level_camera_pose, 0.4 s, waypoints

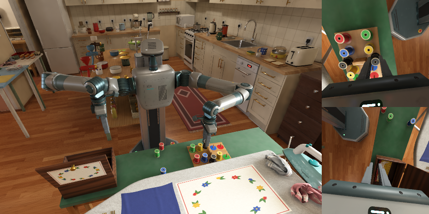R -307 597 725, 1 100 0, 29 0 -96, 20. L 261 792 809, 0 100 0, -15 0 99, 29. Base. Camera 1633, -2 54 84, 100 3 0
R423649431501600500529500404020 L565698452500600500485500599029 B500500500

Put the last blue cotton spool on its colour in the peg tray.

R423649431502600500528500404020 L565698452501600500486500599040
